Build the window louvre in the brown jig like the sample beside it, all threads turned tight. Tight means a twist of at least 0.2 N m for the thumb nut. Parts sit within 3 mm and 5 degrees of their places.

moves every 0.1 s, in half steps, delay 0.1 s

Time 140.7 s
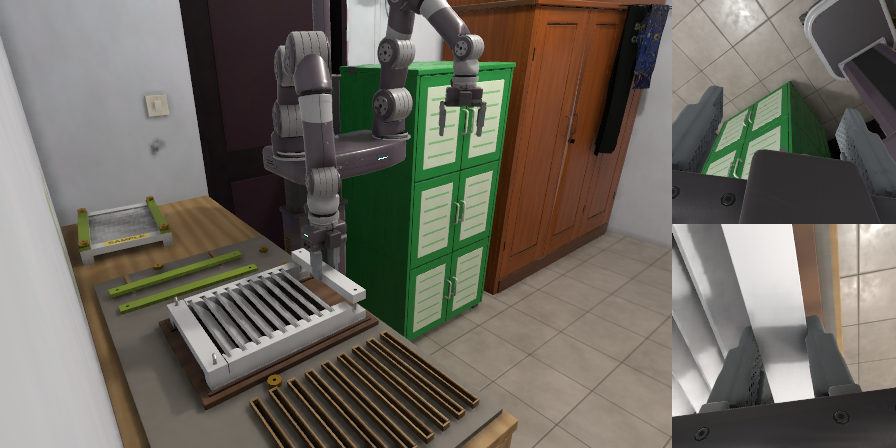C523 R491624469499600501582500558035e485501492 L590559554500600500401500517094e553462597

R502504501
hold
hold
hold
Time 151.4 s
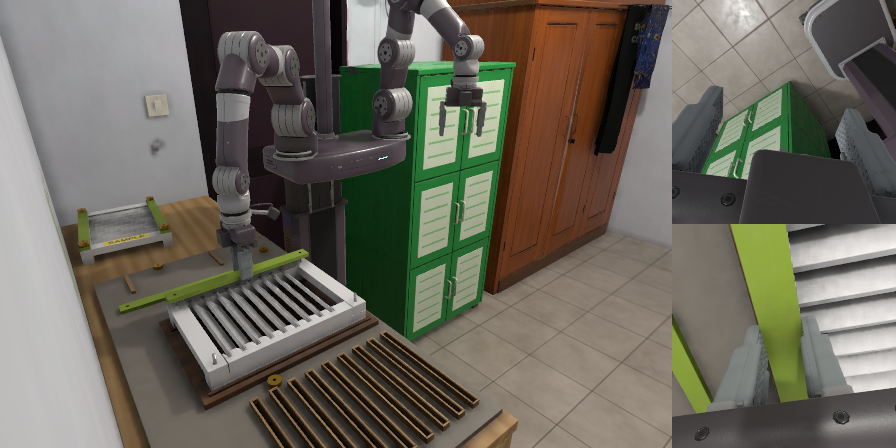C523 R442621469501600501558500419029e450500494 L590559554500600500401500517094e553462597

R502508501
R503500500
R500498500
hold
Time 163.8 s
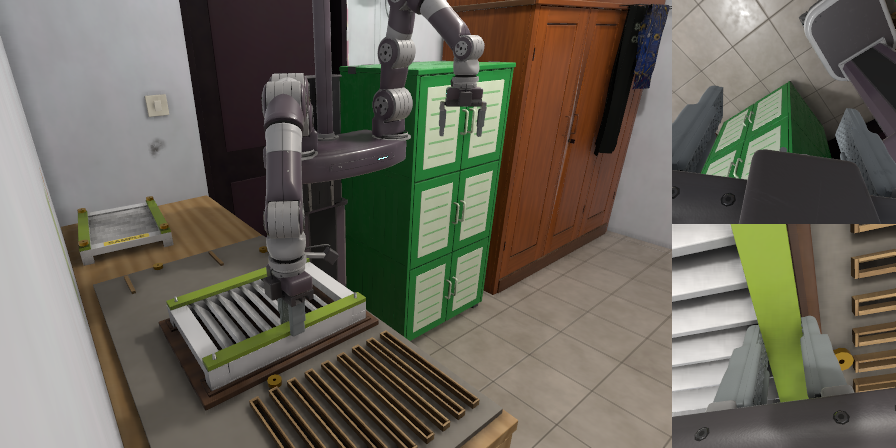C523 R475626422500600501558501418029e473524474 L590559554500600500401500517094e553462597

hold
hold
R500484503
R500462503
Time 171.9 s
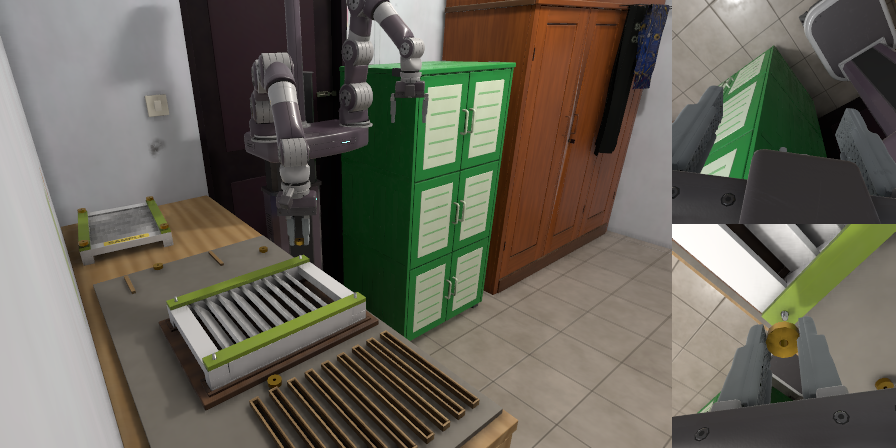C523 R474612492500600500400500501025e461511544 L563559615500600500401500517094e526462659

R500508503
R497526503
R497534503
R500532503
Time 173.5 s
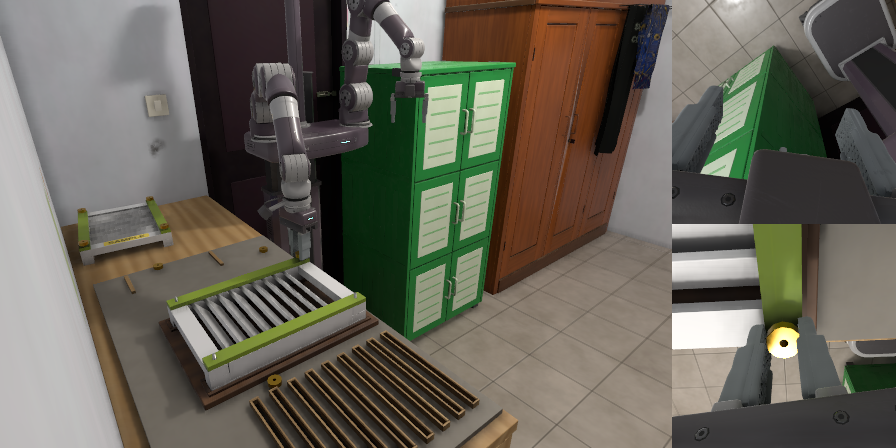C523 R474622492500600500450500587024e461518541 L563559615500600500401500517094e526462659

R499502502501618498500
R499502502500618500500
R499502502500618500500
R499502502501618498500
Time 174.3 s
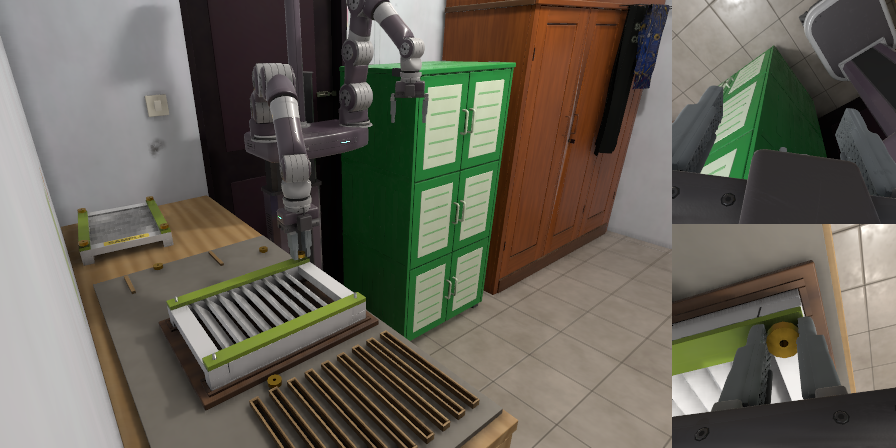C523 R474622492500600500596500529024e461518541 L563559615500600500401500517094e526462659

R499502502501620498500
R500502503501620498500
R500502503498618499500
R500502503498618499500
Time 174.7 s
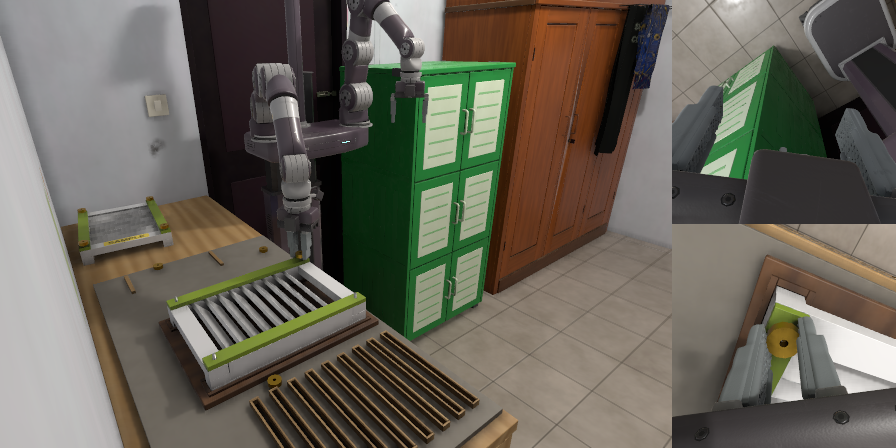C523 R474622492500600501582501443024e461518541 L563559615500600500401500517094e526462659

R500502503498620499500
R499502502498618499500
R499502502498618499500
R499502502498618499500
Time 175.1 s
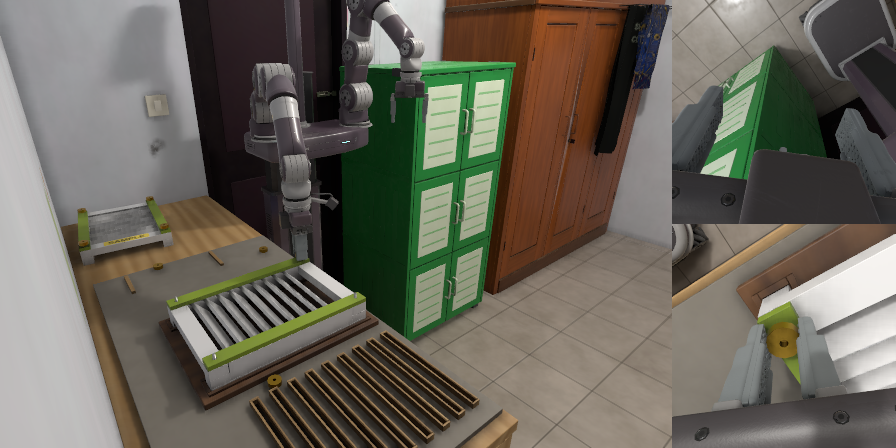C523 R474622492500600501518501402024e461518541 L563559615500600500401500517094e526462659

R500502500498618499500
R502502501498618499500
R500502503498620499500
R499502502500612500500
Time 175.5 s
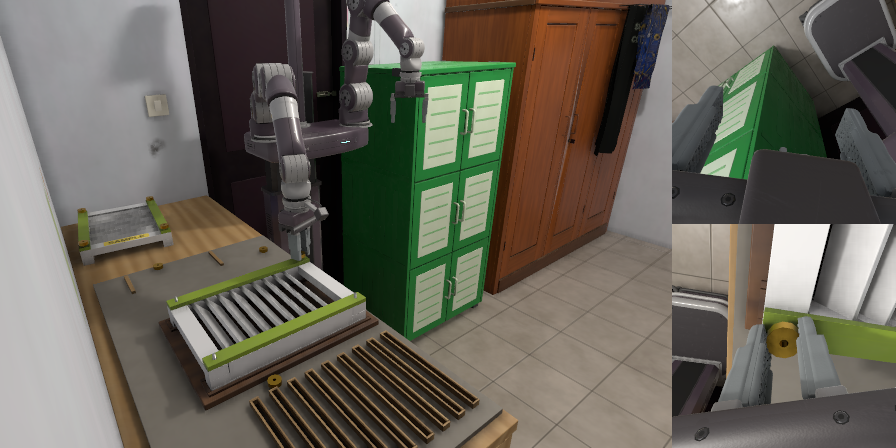C523 R474622492500600501426501433024e461518541 L563559615500600500401500517094e526462659

R499502502500568500500
R499502502500524500500
hold
hold
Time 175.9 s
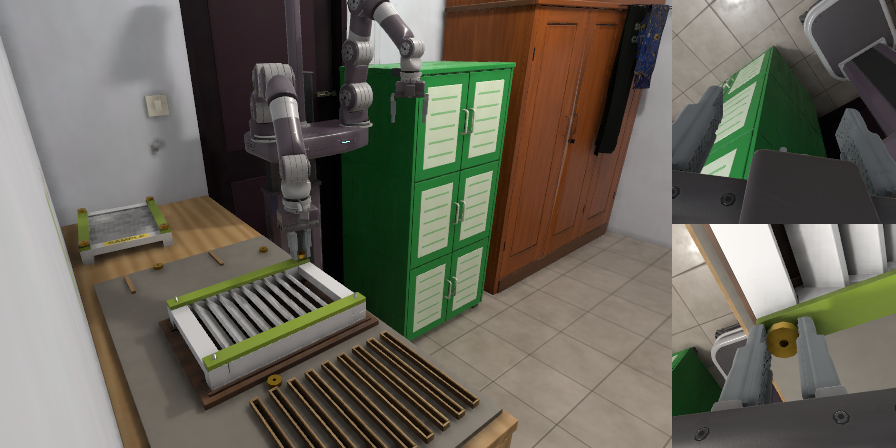C523 R474622492500600501409501458024e461518541 L563559615500600500401500517094e526462659

R499502502500500500510
hold
R500500503500492500500
R500496503500450500500
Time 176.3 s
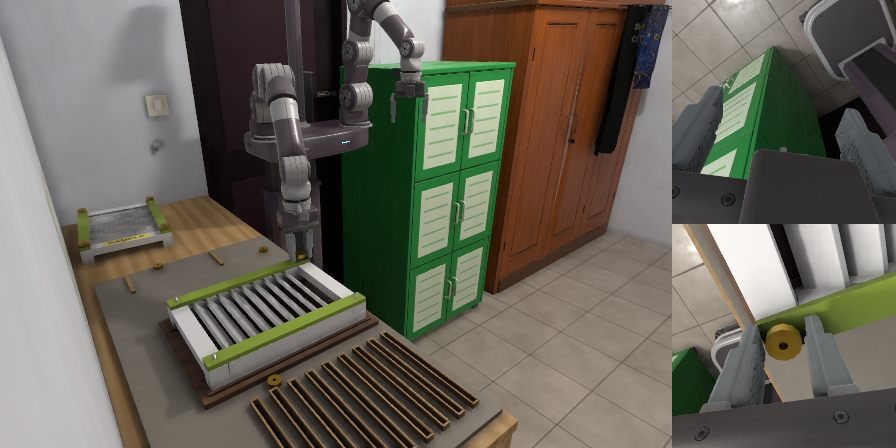C523 R474623492500600501410501456034e461519541 L563559615500600500401500517094e526462659

R500496503500406500500
R500496503498388499500
R500498503498384499500
R499498502500382500500
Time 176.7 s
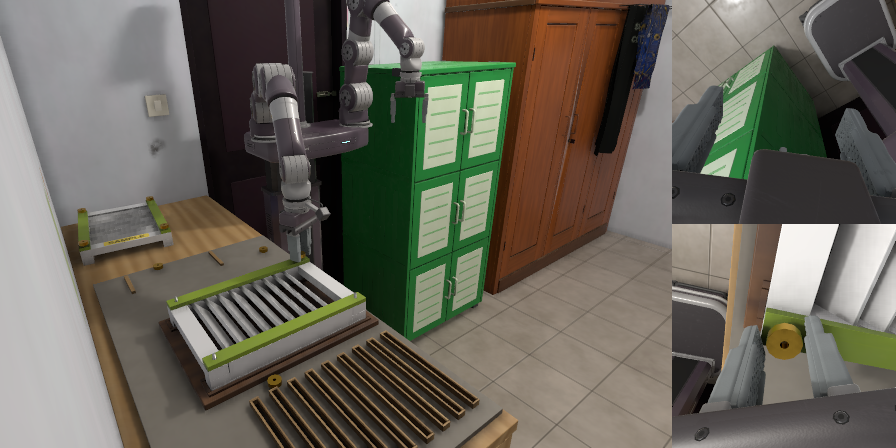C523 R474623492500600501468501405034e461518541 L563559615500600500401500517094e526462659

R499498502499382502500
R499498502499384502500
R500498503500384500500
R500498503500382500500
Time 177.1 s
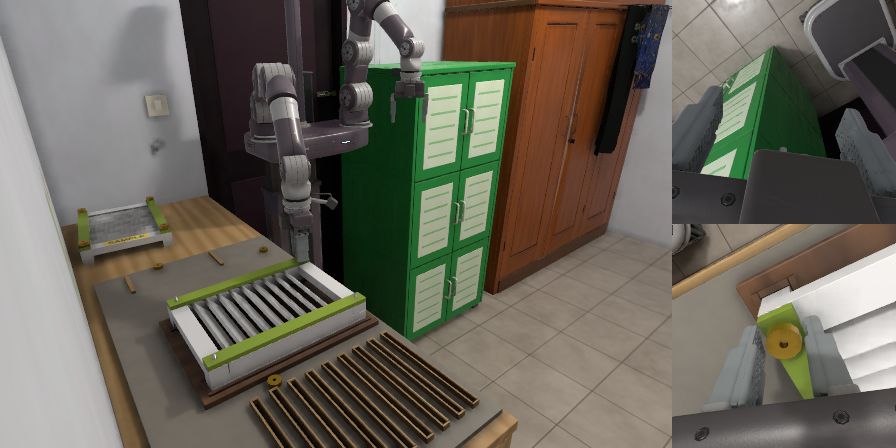C523 R474623492500600500555500416034e461518541 L563559615500600500401500517094e526462659

R499498502500382500500
R499498502500382500500
R500498503500382500500
R500498503500382500500
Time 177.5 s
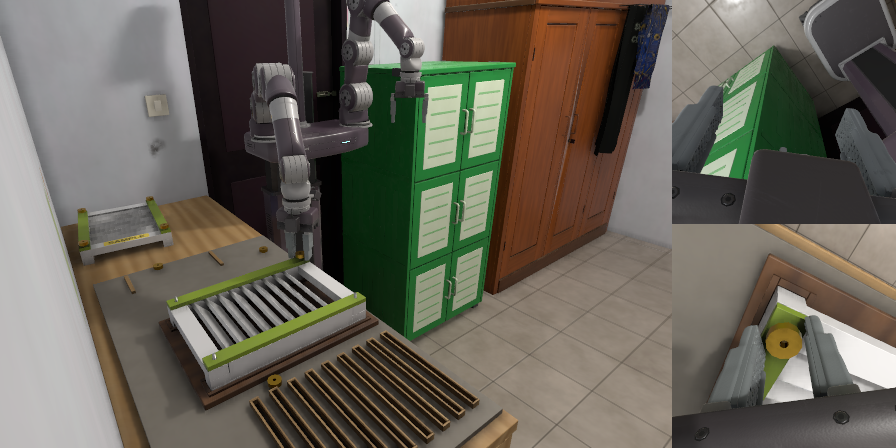C523 R474623492501600500600499491034e461518541 L563559615500600500401500517094e526462659

R500496503499382502500
R499496502499384502500
R500498503500384500500
R500498503500384500500
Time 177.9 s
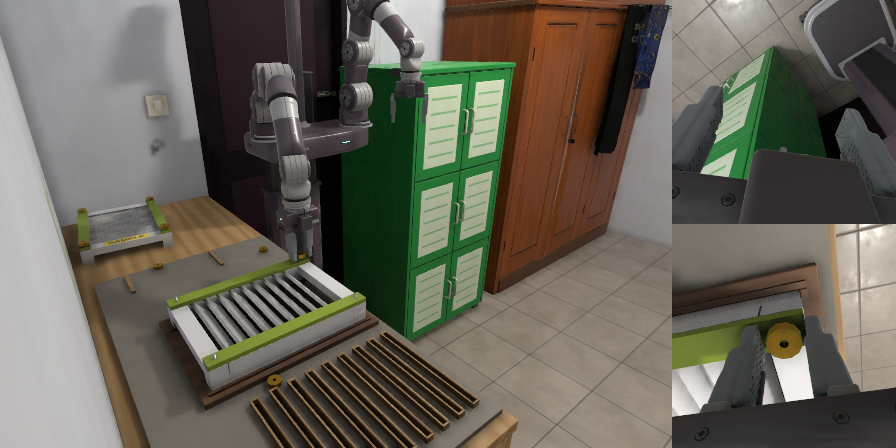C523 R474622492501600501569499572034e461518541 L563559615500600500401500517094e526462659

R499498502499382502500
R499498502499382502500
R500498503500384500500
R500498503500384500500
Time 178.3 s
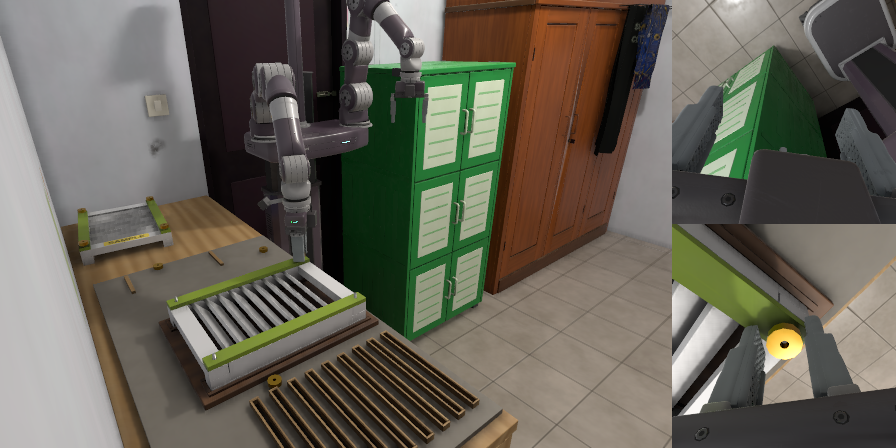C523 R474622492500600501486499599034e461518541 L563559615500600500401500517094e526462659

R499498502499382502500
R499498502499382502500
R500496503500384500500
R500496503500382500500
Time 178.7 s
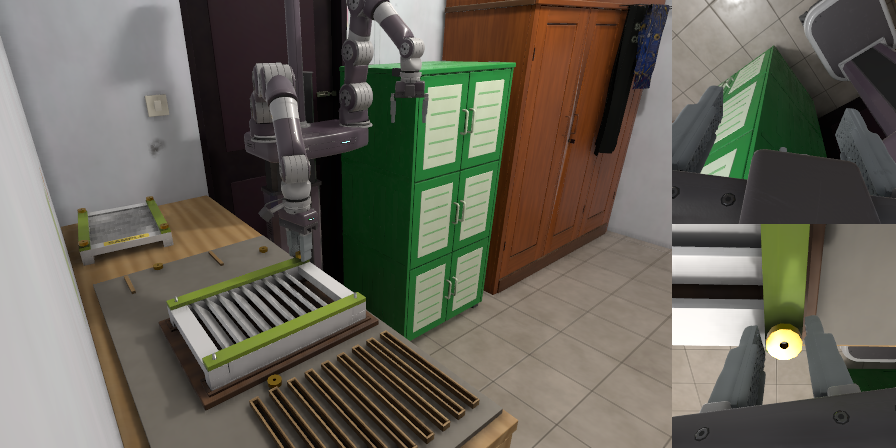C523 R474622492500600501414500551034e461518541 L563559615500600500401500517094e526462659

R500498503500390500466
R500498503500432500500
hold
hold
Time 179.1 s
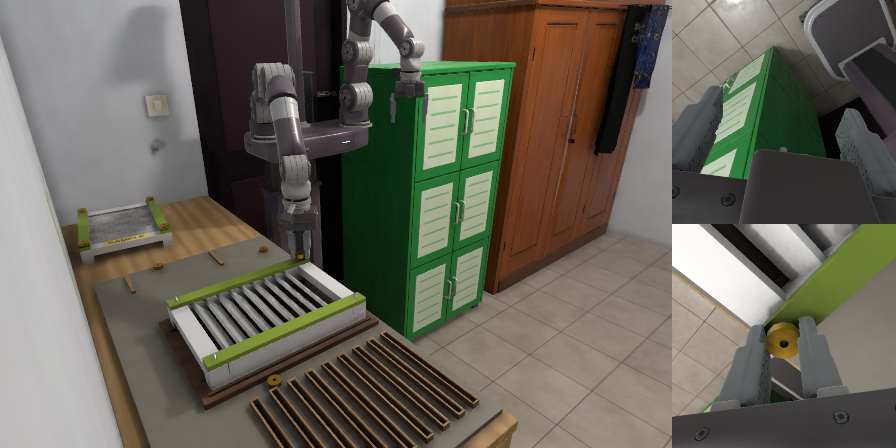C523 R474622492500600501400500500026e461518541 L563559615500600500401500517094e526462659

R499498502500508500500
R499498502500550500500
R499498502500596500500
R499498502500614500500
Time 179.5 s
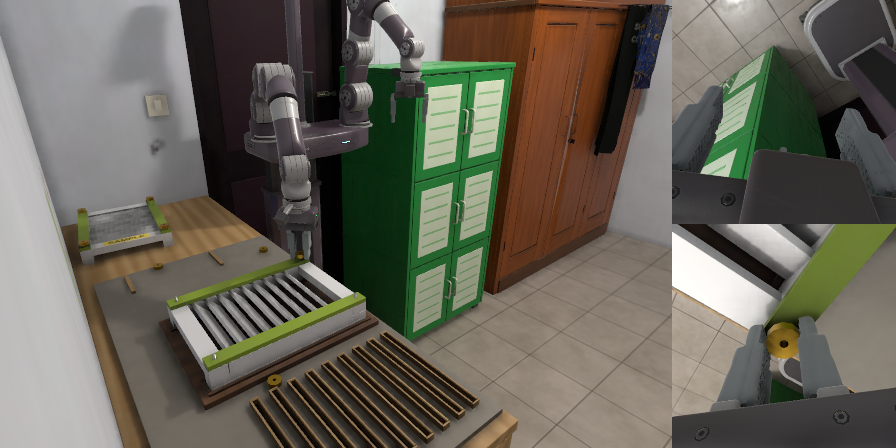C523 R474622492500600501407500537026e461518541 L563559615500600500401500517094e526462659

R499498502500616500500
R499498502500616500500
R499498502500618500500
R499498502500618500500
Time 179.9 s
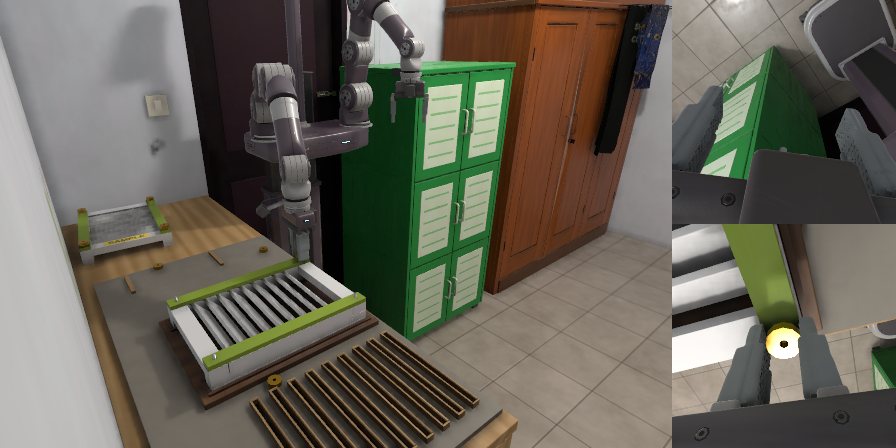C523 R474622492500600501460499592026e461518541 L563559615500600500401500517094e526462659

R499498502500618500500
R499498502500618500500
R499498502500616500500
R499498502500618500500
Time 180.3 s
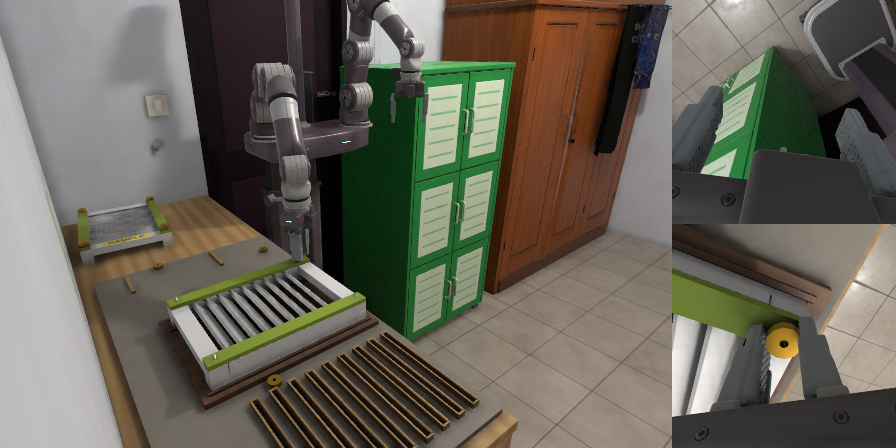C523 R474622492500600501557499582026e461519541 L563559615500600500401500517094e526462659

R500498503500618500500
R500498503500618500500
R499498502500616500500
R499498502500616500500
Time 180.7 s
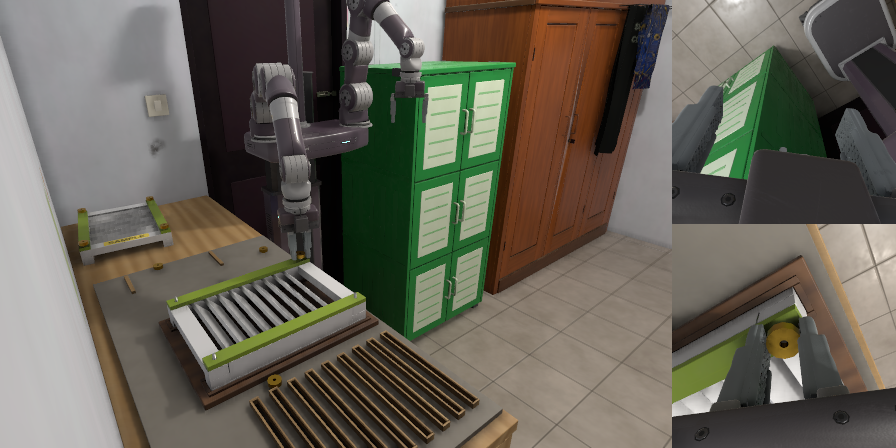C523 R474622492500600501600500507026e461519541 L563559615500600500401500517094e526462659

R499498502498618499500
R499498502500618500500
R500498503500618500500
R500498503498618499500
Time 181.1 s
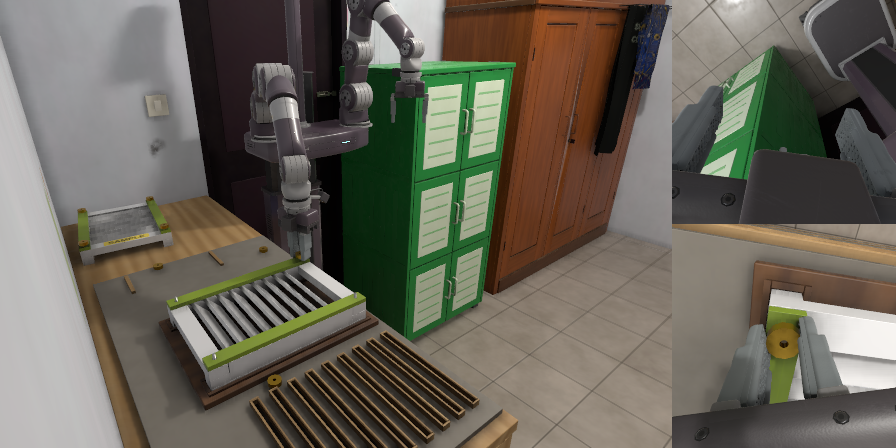C523 R474622492500600501575501434026e461519541 L563559615500600500401500517094e526462659

R500498503500616500500
R499498502500616500500
R500498503500618500500
R500498503500618500500
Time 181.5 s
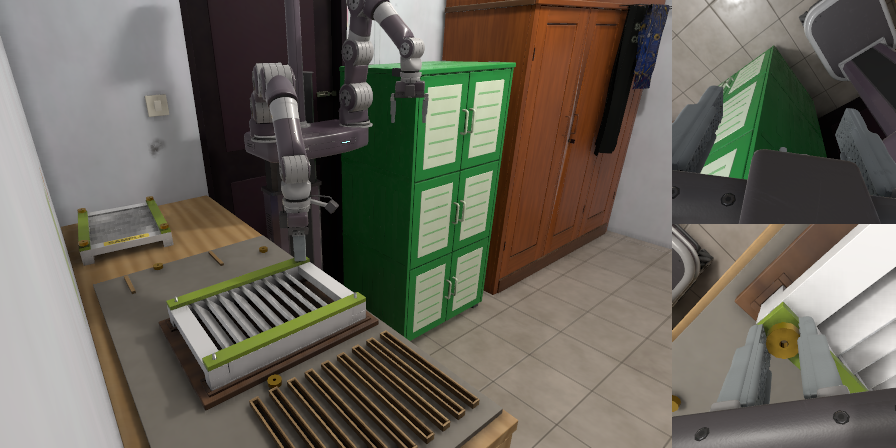C523 R474623492500600501495501400026e461519541 L563559615500600500401500517094e526462659

R500498503500618500500
R500498503500616500500
R500498503500608500500
R499498502500568500500
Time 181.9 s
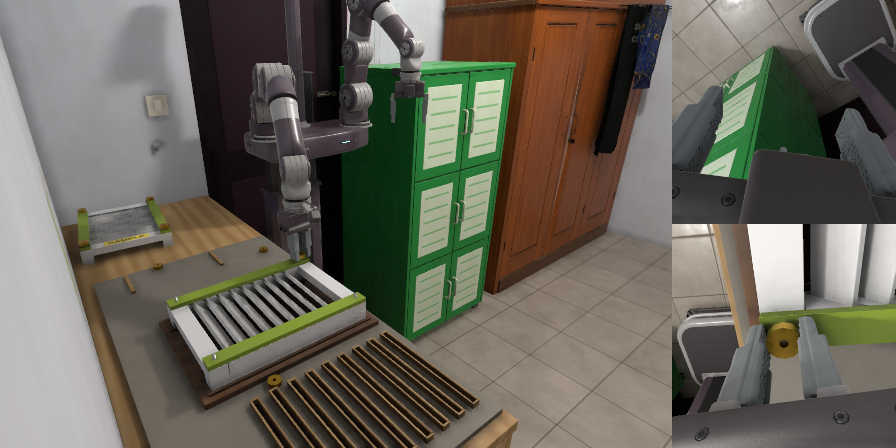C523 R474623492500600501414500449026e461519541 L563559615500600500401500517094e526462659

hold
R499498502500504500500
hold
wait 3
R500498503500500500510
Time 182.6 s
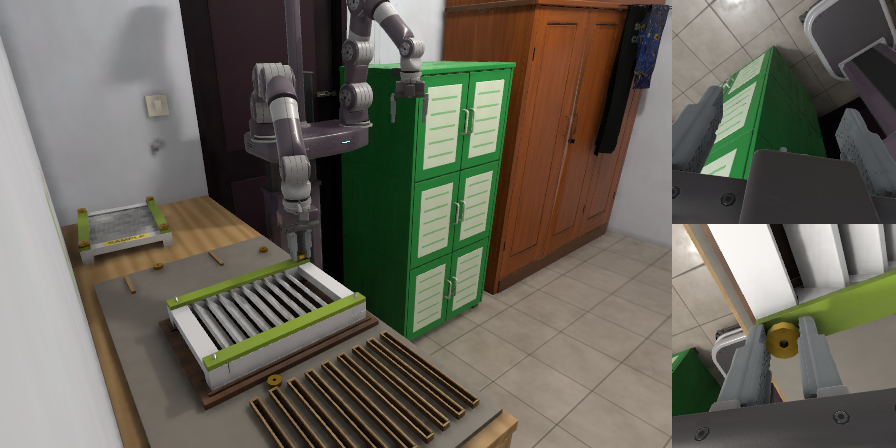C523 R474623492500600501409500459026e461519541 L563559615500600500401500517094e526462659

R500498503500500500508
hold
hold
R499498502500472500500
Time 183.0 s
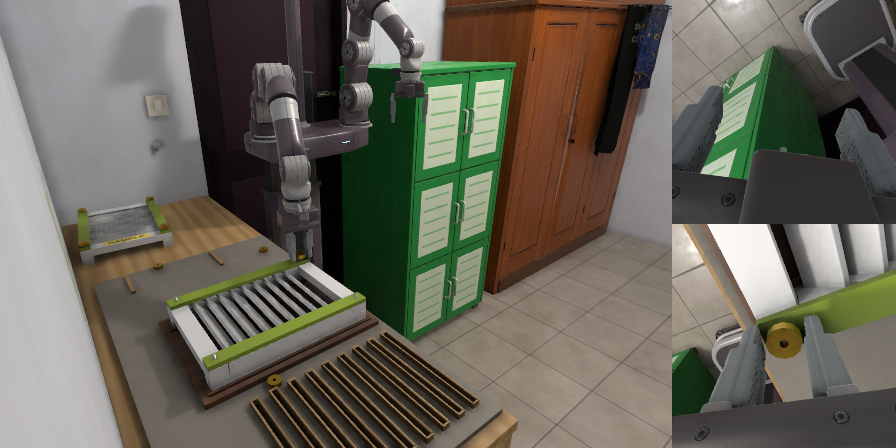C523 R474623492500600501409500459034e461519541 L563559615500600500401500517094e526462659

R499498502500424500500
R500498503500394500500
R500498503498386499500
R500498503498382499500
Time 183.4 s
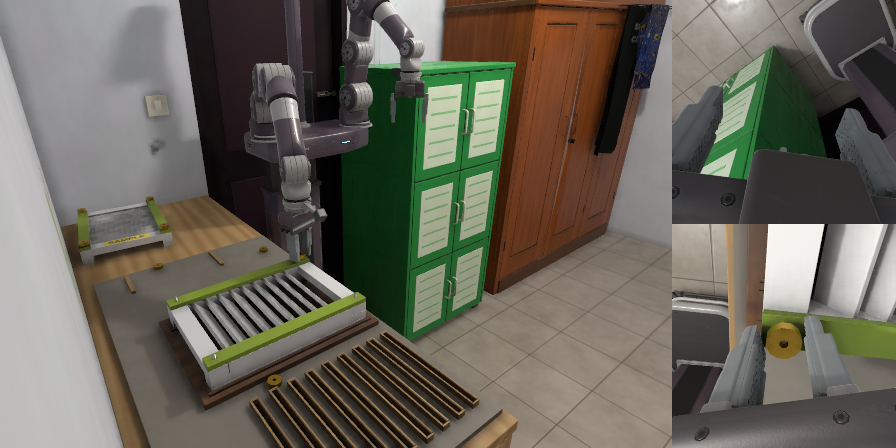C523 R474623492500600501458501409034e461519541 L563559615500600500401500517094e526462659

R499498502500382500500
R500498500500382500500
R500498503500382500500
R500498503499384502500
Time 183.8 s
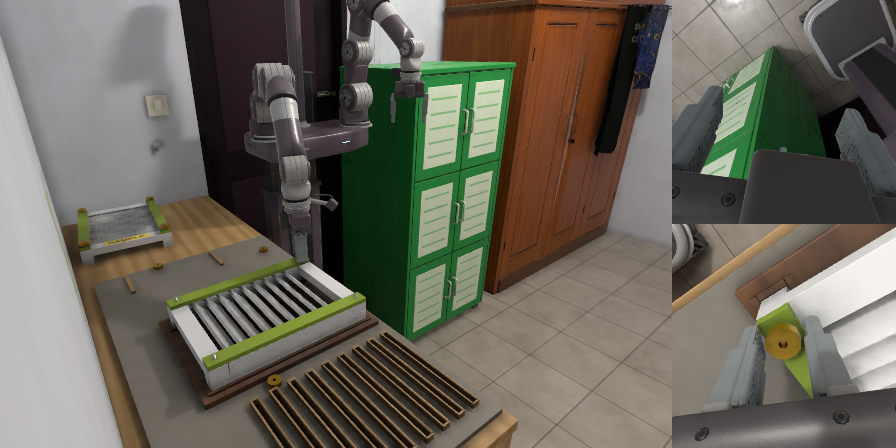C523 R474623492500600501546501411034e461519541 L563559615500600500401500517094e526462659

R499498502499384502500
R499496502500382500500
R500496503500382500500
R500498503500382500500
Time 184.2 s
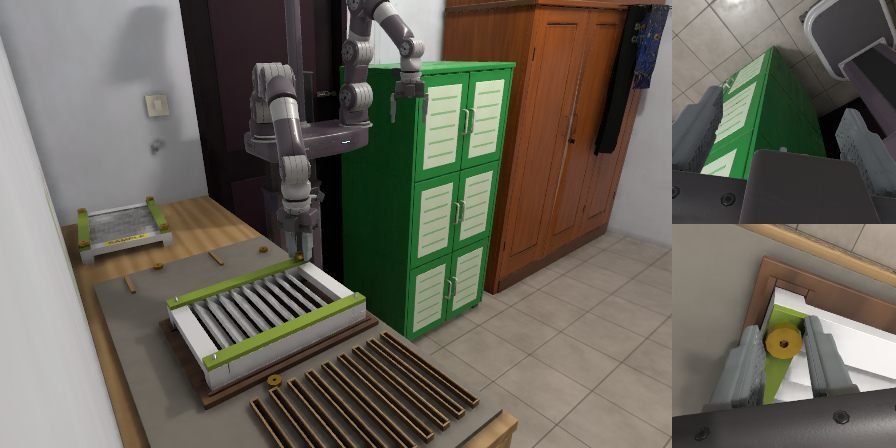C523 R474623492500600500595500470034e461519541 L563559615500600500401500517094e526462659

R500498503500384500500
R499498502500384500500
R499498502499382502500
R499498502499382502500
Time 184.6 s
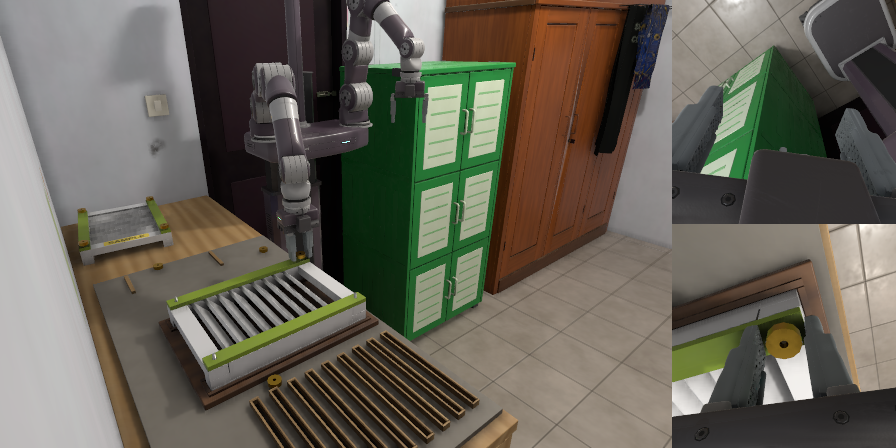C523 R474623492500600500576499564034e461519541 L563559615500600500401500517094e526462659

R500498503500384500500
R500498503500384500500
R500498503499382502500
R500498503499382502500
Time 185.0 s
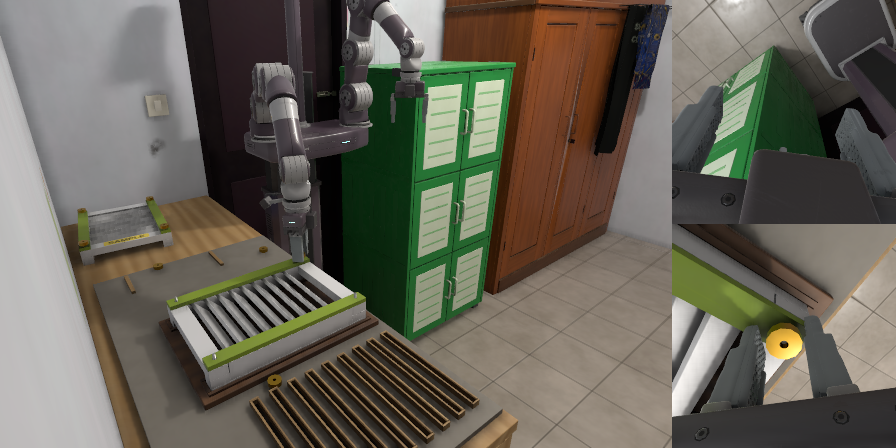C523 R474623492500600500497500600034e461519541 L563559615500600500401500517094e526462659

R499496502500384500500
R499496502500382500500
R500498503500382500500
R500498503500384500500
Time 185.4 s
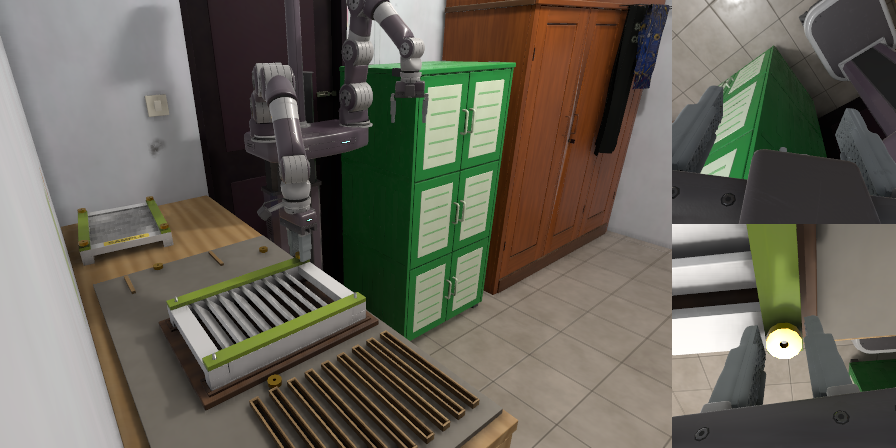C523 R474623492500600501420500560034e461519541 L563559615500600500401500517094e526462659

R499498502500384500500
R499498502499410502466
R500498503498456499500
hold
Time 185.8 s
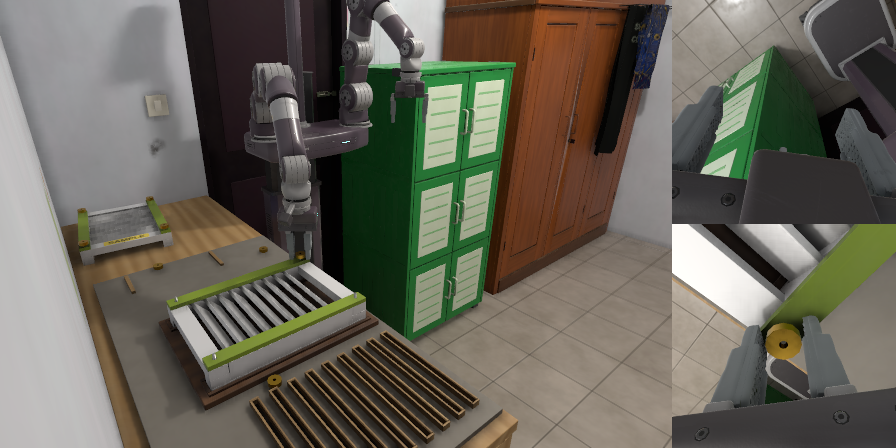C523 R474623492500600501400500502026e461519541 L563559615500600500401500517094e526462659

R500498503500500500500
R500498503500528500500
R500498503500576500500
R500498503500608500500
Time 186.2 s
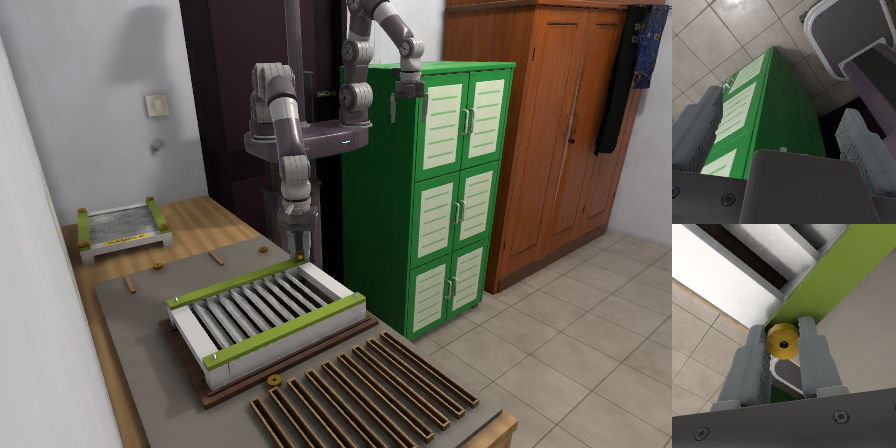C523 R474623492500600501404500527025e461519541 L563559615500600500401500517094e526462659

R500498503500616500500
R500498503500616500500
R500498503500616500500
R500498503500618500500
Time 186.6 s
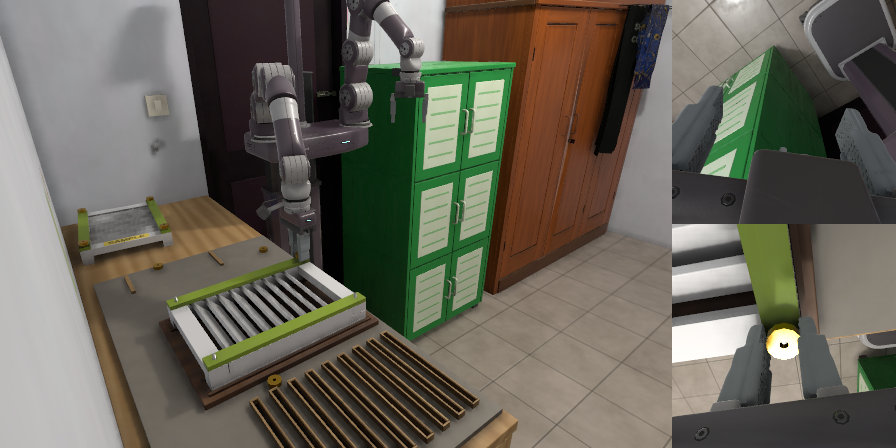C523 R474623492500600501460499592025e461519541 L563559615500600500401500517094e526462659

R502498501500618500500
R502498501500618500500
R502498501498618499500
R502498501498616499500
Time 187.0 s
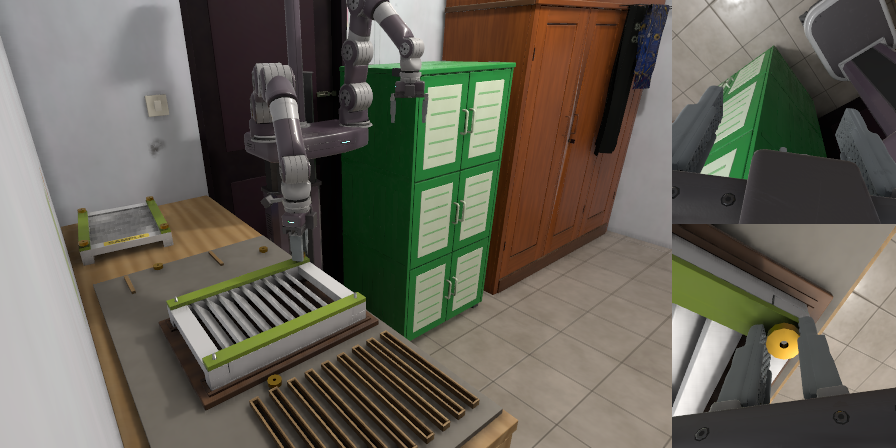C523 R474623492500600501537499593025e461519541 L563559615500600500401500517094e526462659

R502498501500616500500
R502498501500618500500
R502498501498618499500
R500498500498618499500
